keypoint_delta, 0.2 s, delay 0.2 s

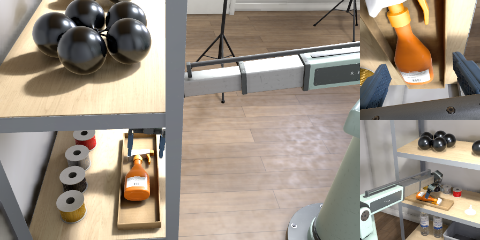R -97 818 852, -9 90 -43, 99 13 7, 94. Camera 915, 2 62 78, 100 -2 0

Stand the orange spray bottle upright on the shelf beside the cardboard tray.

R491499495500499500500501502
